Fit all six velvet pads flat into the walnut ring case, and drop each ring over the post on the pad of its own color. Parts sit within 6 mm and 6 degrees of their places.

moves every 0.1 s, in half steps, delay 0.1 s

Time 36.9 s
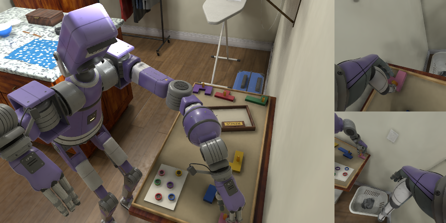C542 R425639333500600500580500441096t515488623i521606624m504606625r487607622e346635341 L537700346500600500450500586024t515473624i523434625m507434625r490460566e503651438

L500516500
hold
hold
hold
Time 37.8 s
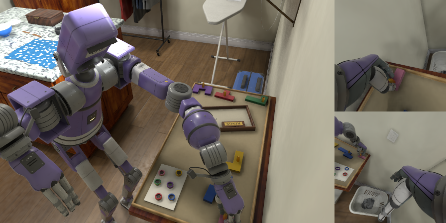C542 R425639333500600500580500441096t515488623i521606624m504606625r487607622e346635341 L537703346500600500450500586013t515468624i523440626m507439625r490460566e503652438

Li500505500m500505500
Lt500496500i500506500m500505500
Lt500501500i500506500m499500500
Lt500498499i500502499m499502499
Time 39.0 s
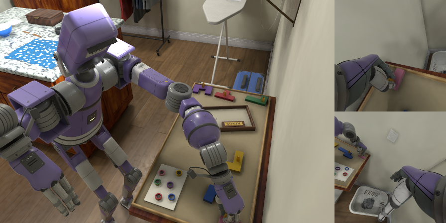C542 R425639333500600500580500441096t515488623i521606624m504606625r487607622e346635341 L537703346500600500450500586005t515464624i524445625m506444625r490459559e503652438

L499492498
L500478500r500499498e504482500
L499454503
L502432508
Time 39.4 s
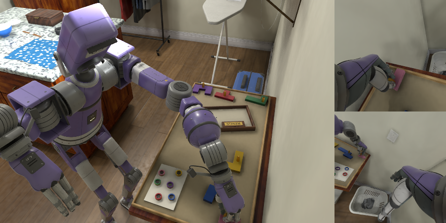C542 R425639333500600500580500441096t515488623i521606624m504606625r487607622e346635341 L537696346500600500450500586005t515464624i524444625m506443625r490458557e504649439

L508430530501496502500
L520442568501494502500
L528462600500492500500i499504499m500504498e559484603
L533484613500490500500t501493498e552492612
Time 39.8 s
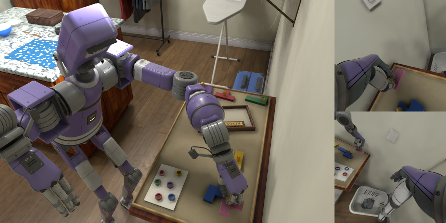C542 R425639333500600500580500441096t515488623i521606624m504606625r487607622e346635341 L542685362501600500445501584005t515464624i524445625m506444625r490458557e513643453

L532496616501490502500t501492498m500505498r500499499e540502614
L530502617501490502500t501491497i499505498e529506615
L533502618501490502500e519504608
L533500619501490502500e510504608
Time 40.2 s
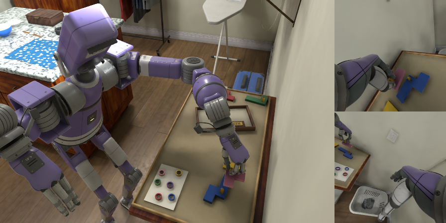C542 R425639333500600500580500441096t515488623i521606624m504606625r487607622e346635341 L548684384500600500440501580005t515464624i524445625m506444625r490457556e520644477

L532502620501490502500e502498610
L531502618500490500500
L532500616500490500500
L532502616501490502500t500493498i499503499
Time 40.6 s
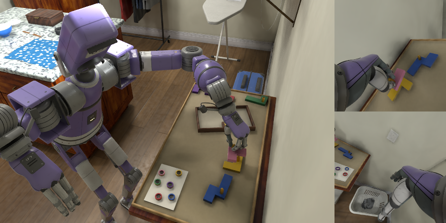C542 R425639333500600500580500441096t515488623i521606624m504606625r487607622e346635341 L554685410501600499434501575005t515464624i524445625m506444625r490457556e519644501

L533500615501490502500t501492498i499504499
L533500618503488501500t501493498
L533500618503488501500t500494499i499503499m500504498
L532500616500490500500
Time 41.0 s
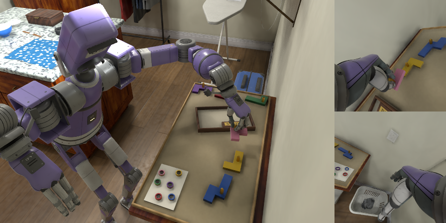C542 R425639333500600500580500441096t515488623i521606624m504606625r487607622e346635341 L561685435500600500428500569005t515465624i524445626m506444625r490457556e512644520

L533500618500490500500r500500501
L533500618500490500500
L532502616501490502500
L532506616503490501500
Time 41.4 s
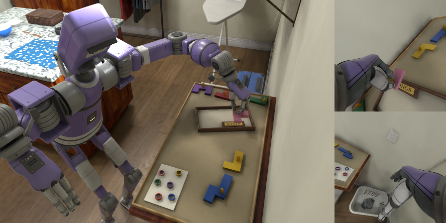C542 R425639333500600500580500441096t515488623i521606624m504606625r487607622e346635341 L568685461500600500423500563005t515465625i523445625m507444625r490457557e503643535

L527520598502490499500
L521538570t501492497
L510546539500496500500r500500499
L504536513i499504499
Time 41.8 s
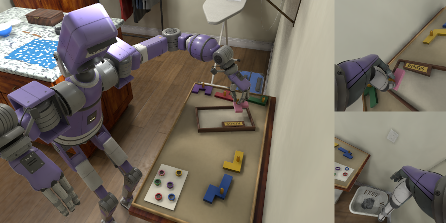C542 R425639333500600500580500441096t515488623i521606624m504606625r487607622e346635341 L573693478500600500419500559005t515464624i523444626m507444625r490457557e498642541

L502524504
hold
Lm499505498
Lt500494498i500503498m499504498
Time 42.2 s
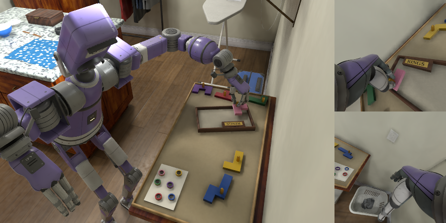C542 R425639333500600500580500441096t515488623i521606624m504606625r487607622e346635341 L573695478500600500419500559005t515464624i523445626m507444625r490457556e498643541

hold
L500500500i500503499r500500501
hold
hold
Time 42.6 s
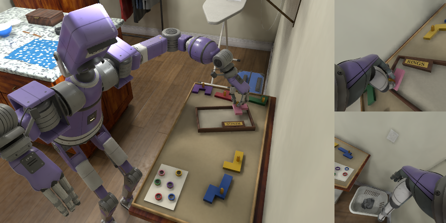C542 R425639333500600500580500441096t515488623i521606624m504606625r487607622e346635341 L573695478500600500419500559005t515465624i524445625m506444625r490457557e498643541

L498502501497500495500
L495506503494500492500
L495514503
L498522501
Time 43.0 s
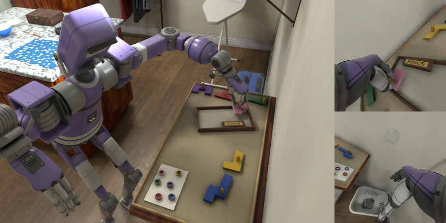C542 R425639333500600500580500441096t515488623i521606624m504606625r487607622e346635341 L572696478504600498419505559005t515465624i524445626m506444625r490457557e496642543

L503522501
L504518505
L503512505
L502508504
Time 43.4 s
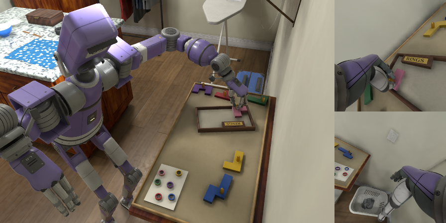C542 R425639333500600500580500441096t515488623i521606624m504606625r487607622e346635341 L573700479504600498419504559005t515465624i524445626m506444625r490457557e496643543

hold
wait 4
L500502500t500497499i499501499m500502499
Lt501500500i500501500m500501500
Lt500501500i500499500m500499500
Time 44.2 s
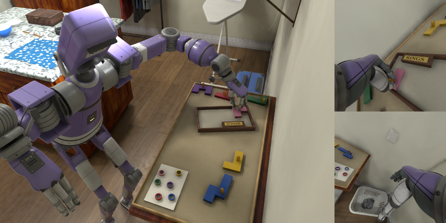C542 R425639333500600500580500441096t515488623i521606624m504606625r487607622e346635341 L573701479504600498419504559007t515466624i524444626m506443625r490457557e496643542

Lt500502500i500498500m500498500
Lt500502500i500497500m500497500
L500498500t500503500i500497500m500497500
L500486500t500504500i500493500m500494500r500501503
L499468498t500503500r500501505
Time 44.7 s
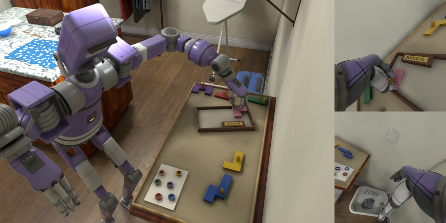C542 R425639333500600500580500441096t515488623i521606624m504606625r487607622e346635341 L573699479504600498419504559016t515470624i524439625m506438625r490458559e496643543

L498450487500506500500r500501505
L494442470502514499500r500501505
L490456434502532499500r500502504
L482480400503546501500e547506450
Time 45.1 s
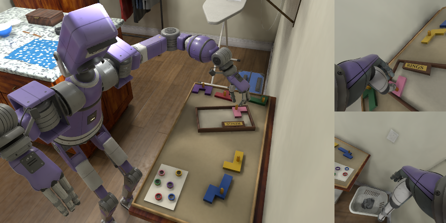C542 R425639333500600500580500441096t515488623i521606624m504606625r487607622e346635341 L572689471504600498428504569019t515470624i524436625m506436625r490459564e499643540

L482494384504552503500e552506437
L482496380503554501500e552508428
L478502382503556501500r500500501e553512417
L479500383503554501500e548510410
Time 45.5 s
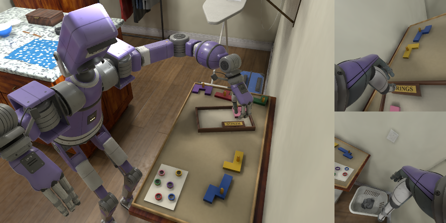C542 R425639333500600500580500441096t515488623i521606624m504606625r487607622e346635341 L567688446502600499461501592019t515471624i524436625m506436625r490460566e510644524

L481500383501554502500e546506398
L481500383501554502500
L479502383501554502500
L480504385500554500500
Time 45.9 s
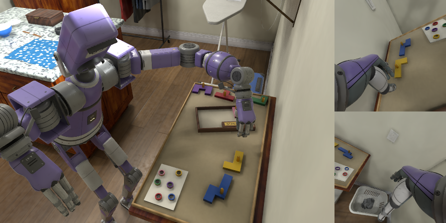C542 R425639333500600500580500441096t515488623i521606624m504606625r487607622e346635341 L563688420500600500501500600020t515471624i524436625m506436625r490460566e519646500

L483516406500544500500
L486526429500532500500
L493530463500516500500
L498526487500506500500
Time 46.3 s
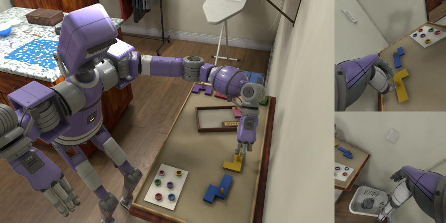C542 R425639333500600500580500441096t515488623i521606624m504606625r487607622e346635341 L560693404499600500526500597020t515471624i524436625m506436625r490460566e520649479

L502514499
hold
hold
hold
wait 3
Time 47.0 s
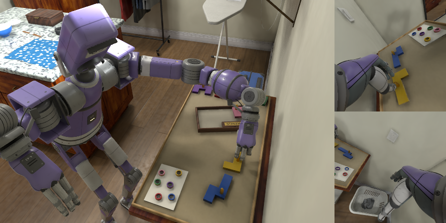C542 R425639333500600500580500441096t515488623i521606624m504606625r487607622e346635341 L560695404500600500527500596020t515471624i524436625m506436625r490460566e520649479

L500512500
L500524500
L500530500
L500528500
